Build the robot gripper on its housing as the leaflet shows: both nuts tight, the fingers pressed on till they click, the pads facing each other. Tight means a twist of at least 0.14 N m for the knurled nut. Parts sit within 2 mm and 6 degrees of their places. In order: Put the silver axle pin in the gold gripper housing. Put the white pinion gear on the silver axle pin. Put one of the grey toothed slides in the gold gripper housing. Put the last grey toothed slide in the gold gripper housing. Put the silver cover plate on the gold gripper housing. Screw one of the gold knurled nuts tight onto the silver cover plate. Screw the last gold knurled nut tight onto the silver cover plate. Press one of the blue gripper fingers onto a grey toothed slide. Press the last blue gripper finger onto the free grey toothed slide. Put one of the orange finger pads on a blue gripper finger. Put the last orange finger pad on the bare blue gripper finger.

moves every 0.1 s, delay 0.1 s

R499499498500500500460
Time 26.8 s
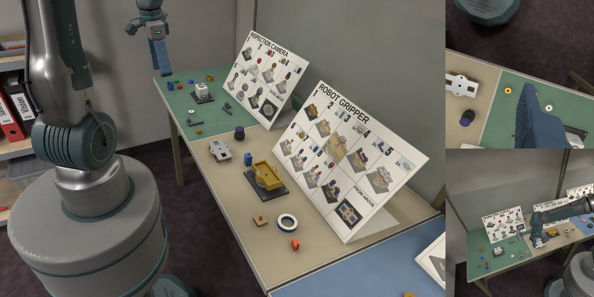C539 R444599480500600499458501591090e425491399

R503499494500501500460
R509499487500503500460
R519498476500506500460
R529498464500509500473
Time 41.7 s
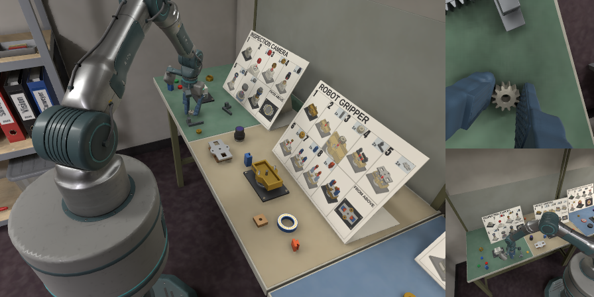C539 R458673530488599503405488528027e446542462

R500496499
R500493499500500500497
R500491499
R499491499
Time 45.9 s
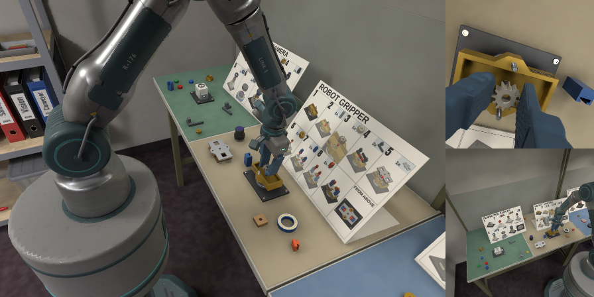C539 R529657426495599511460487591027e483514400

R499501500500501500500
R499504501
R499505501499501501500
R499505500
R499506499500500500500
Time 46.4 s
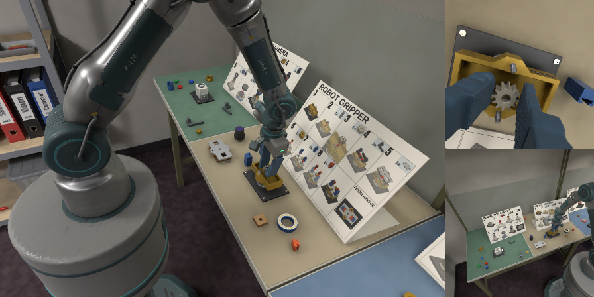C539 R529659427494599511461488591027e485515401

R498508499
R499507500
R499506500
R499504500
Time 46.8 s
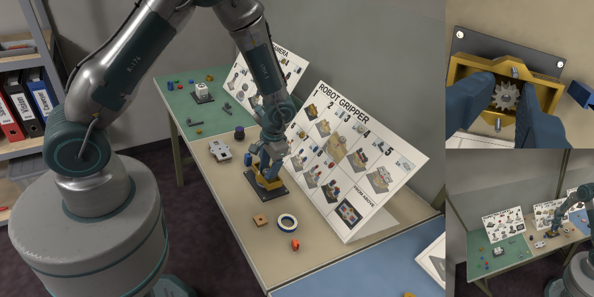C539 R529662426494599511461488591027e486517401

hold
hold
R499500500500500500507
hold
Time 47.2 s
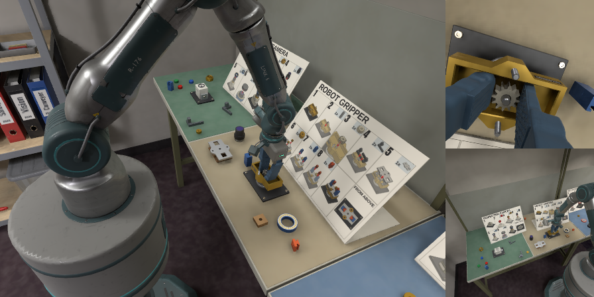C539 R529663427494599511461488591027e487517402

hold
hold
hold
hold
R499491500
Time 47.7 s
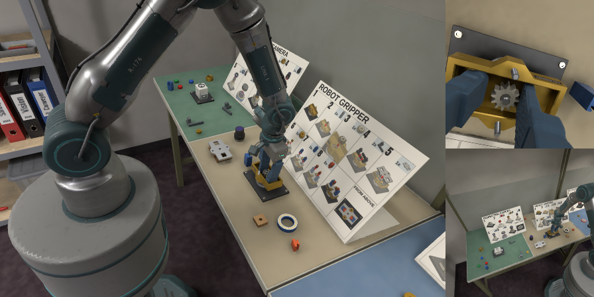C539 R529663427494599511461488591034e487517402

R498482501500500500494
R497474504501499498500
R496473510501497494500
R493477522502493488500
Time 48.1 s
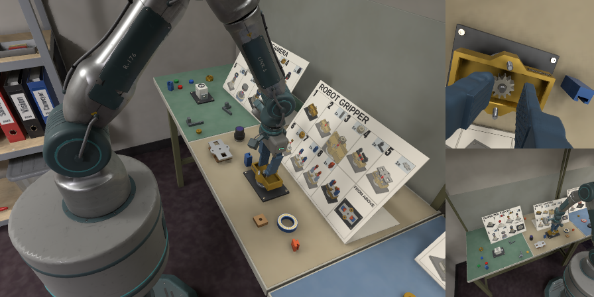C539 R529655428496599511460488591028e483513401

R489483535503489483500
R484488549504484476500
R481491557506479471500
R476493562507476470500
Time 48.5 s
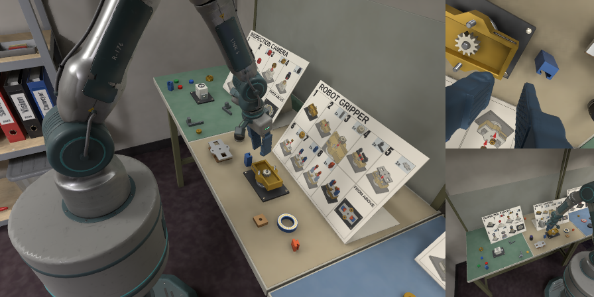C539 R523649447526594519438501578028e467505408

R472494562507475472500
R467495562506473476500
R463496558504472481500
R459497554500472487500
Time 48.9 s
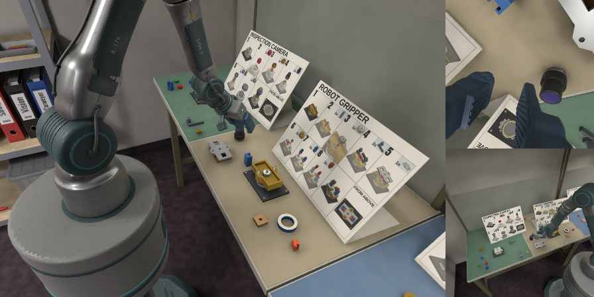C539 R512648469545581537419520555028e461506418

R455499550496472493500
R451500545492473499500
R448501541487474504500
R444502536481475509500
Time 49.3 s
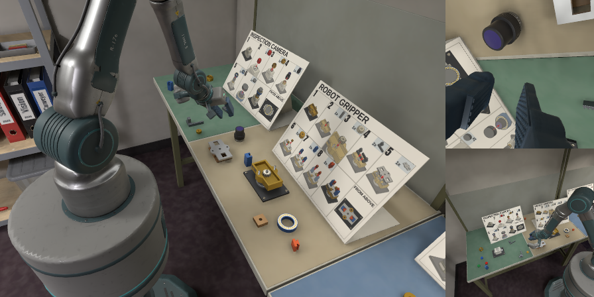C539 R491648492532583546405529513028e450508428

R442504533477476512500
R441509529474477514500
R442514526473479513500
R452520519476483512500
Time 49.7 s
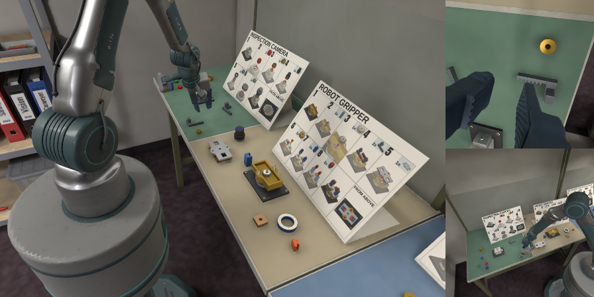C539 R470651503508597524403513478028e445510435

R467524511481488509500
R482523505487494507500
R491519501492497504500
R497510498
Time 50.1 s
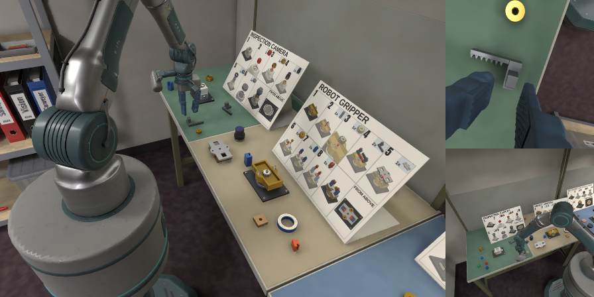C539 R458661508495600499407495463028e443522449

R499503498
hold
hold
hold
hold
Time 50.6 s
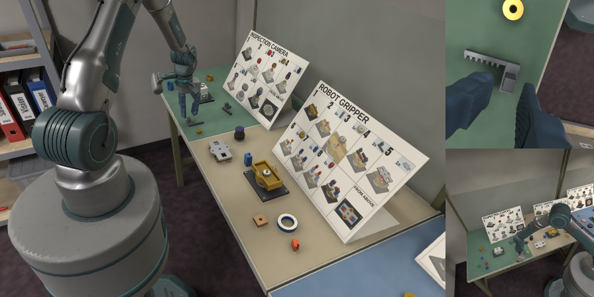C539 R458663508494600498408493462028e444525451

R500498498
hold
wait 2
R501504497
R503510496
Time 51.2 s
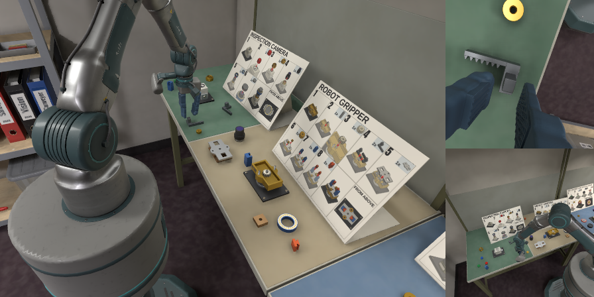C539 R458663508494600498408494462028e444525451

R503512497
R502511499500501500500
R501508499
R501505499500500500500
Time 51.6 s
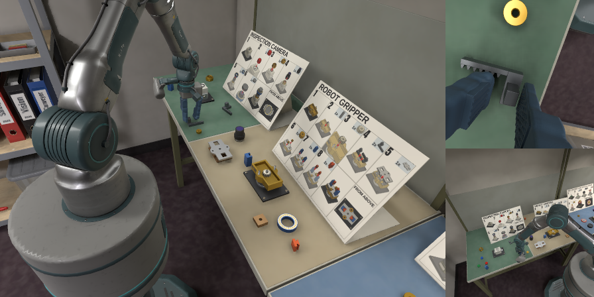C539 R459668508494600497407493463028e445528453

R501502499
hold
hold
R499498499500500500481
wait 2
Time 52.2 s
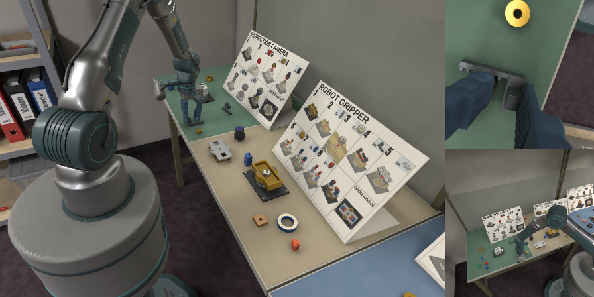C539 R460669508494600497407493463028e446529454

hold
hold
hold
R500498499500500500496
R500496499
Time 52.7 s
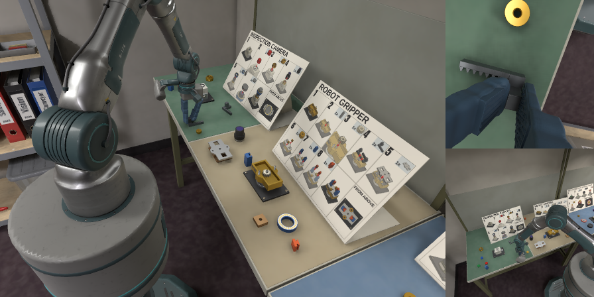C539 R460669508494600497407493463012e446529454

R500492499
R499490499
R499491499
R500494499
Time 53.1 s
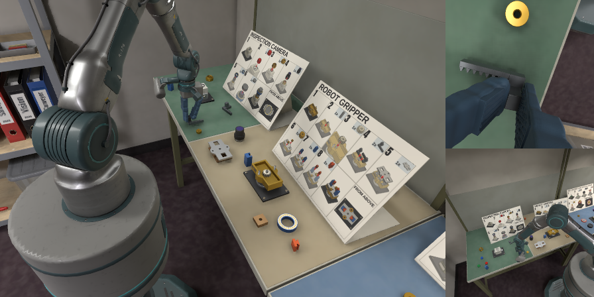C539 R460667508493600497407493463012e445528453

hold
hold
hold
R500489498502500500500
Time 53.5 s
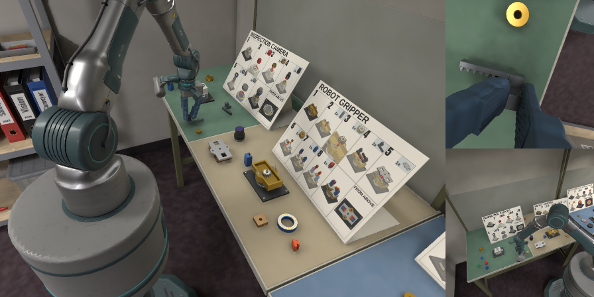C539 R460666508493600497407493463012e445528453

R502478496503501499500
R507467490503505499500
R514464483503508499500
R525466472502514499500
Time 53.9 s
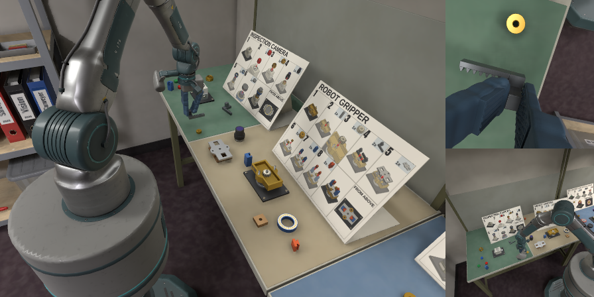C539 R462657505494600501406495467012e445522448

R534473462501520500500
R540482454500526501500
R544490451499529501500
R545496449498532501500
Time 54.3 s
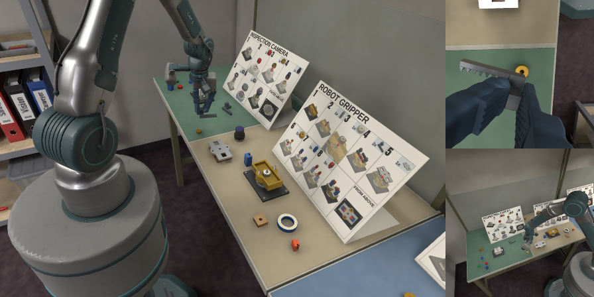C539 R476648489495600505400495498012e449511434

R546498448498534501500
R546499448499535501500
R545499448499536500500
R546499448499535500500
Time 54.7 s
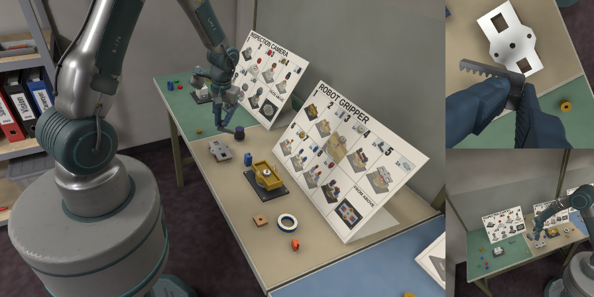C539 R495647468495600506411492545012e459508422

R546499448500534500500
R546501448500532499500
R545503449500528499500
R539508455499522500500
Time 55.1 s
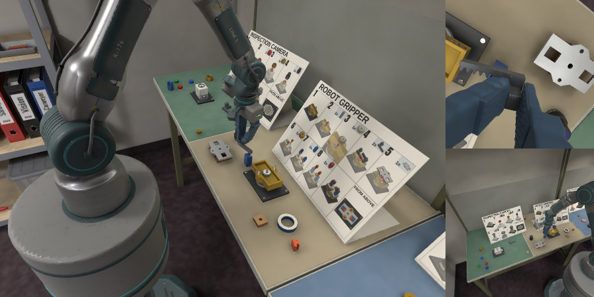C539 R514648447498600508443492581012e468507411

R532511464499516500500
R520514477498510500500
R510515488498505501500
R503510496
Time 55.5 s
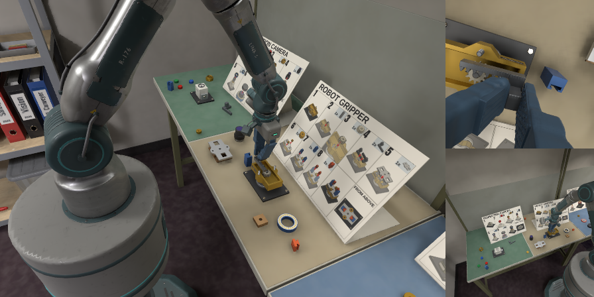C539 R526653434498600508461492592012e477510405

R500503499
hold
hold
hold
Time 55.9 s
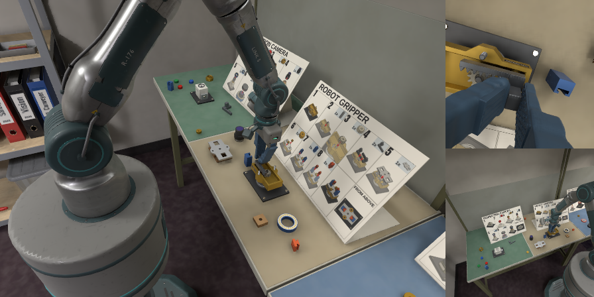C539 R526655434498600507462492592012e479512405

hold
hold
R499499500
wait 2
R499498500
hold
R499499500
R499502499
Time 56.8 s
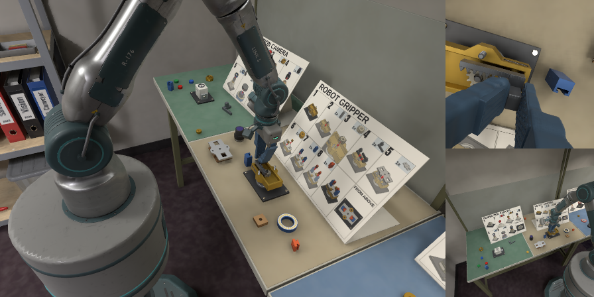C539 R526655434497600507461492592012e479512405

R499503499
R499503499
hold
R499501499
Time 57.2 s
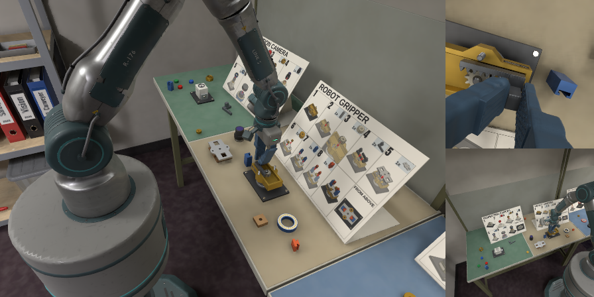C539 R526657434497600507461492592012e480513406

hold
R499500500
hold
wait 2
R500501499
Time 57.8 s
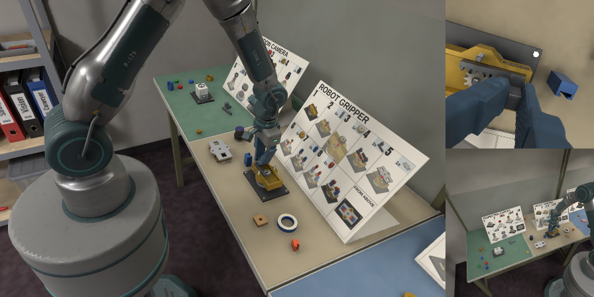C539 R526657434497600507462492592012e480514406

R500503499
R499504499
R499503500
R499502500
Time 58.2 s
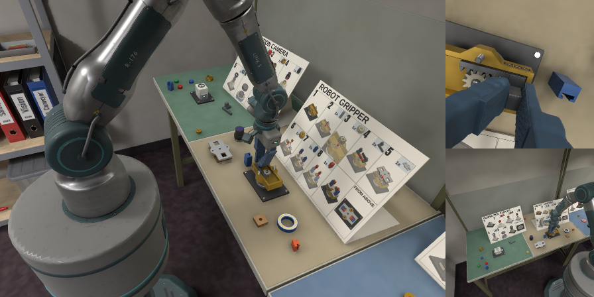C539 R526659434498600507461492592012e481514406

R499500500500501500515
R499499499500501500511
hold
hold
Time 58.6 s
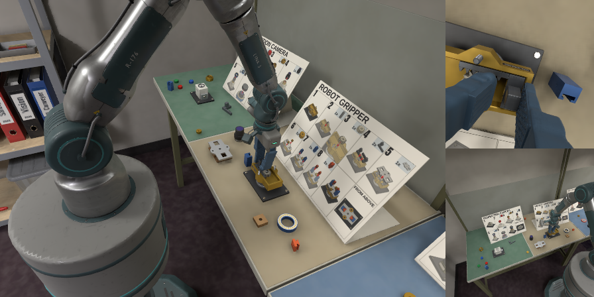C539 R526659434497600507462493592024e482515407

hold
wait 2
R499490500
R499481502500499499508
R498473504501499498500
